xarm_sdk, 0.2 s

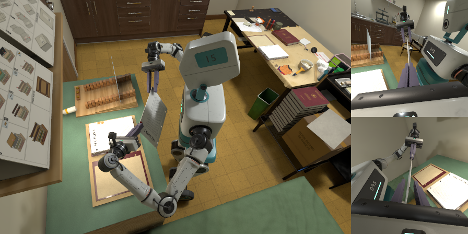R 322 -57 356, -8 89 -45, 88 -15 -45, 30. L 353 172 337, -32 -90 -30, -88 16 46, 2. Base. Camera 243 693 1151, -6 -59 -80, -99 -5 12
right.set_servo_cartesian([322.0, -56.7, 356.1, -134.8, -50.3, 42.3])
right.set_gripper_position(199)
left.set_servo_cartesian([353.0, 172.0, 337.2, 123.3, -56.9, -48.3])
left.set_gripper_position(12)
base.move(0.0, 0.0, 0.0)

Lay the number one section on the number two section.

right.set_servo_cartesian([321.9, -57.2, 356.3, -134.8, -50.4, 42.3])
right.set_gripper_position(146)
left.set_servo_cartesian([352.9, 172.1, 337.7, 122.9, -57.1, -48.0])
left.set_gripper_position(6)
